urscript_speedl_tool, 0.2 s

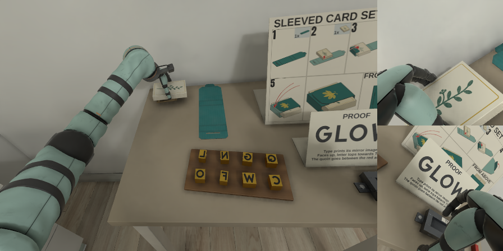R 329 331 134, 0 100 -1, 31 0 95, 31, tips 14 8 105, 13 68 92, 5 36 63. L -115 396 599, 25 97 2, 6 0 -100, 81, tips 13 10 103, 17 -89 104, 3 -88 105. Base. Head 22 30. Camera 439, -7 70 71, 99 10 0

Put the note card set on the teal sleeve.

speedl(in_tool([0.271, 0.030, -0.012, 0.00, 0.02, -0.25]), a=5) # right
rq_move(151) # right
set_thumb([0.001, 0.013, -0.011]) # right
set_index([-0.002, -0.009, 0.002]) # right
set_middle([0.000, 0.000, 0.000]) # right
speedl(in_tool([0.103, 0.080, 0.030, -0.02, -0.01, 0.11]), a=5) # left
rq_move(33) # left
set_thumb([0.000, 0.000, 0.000]) # left
set_index([0.000, 0.000, 0.000]) # left
set_middle([0.000, 0.000, 0.000]) # left
set_base([0.000, 0.000, 0.00])
set_head([0.00, 0.00])
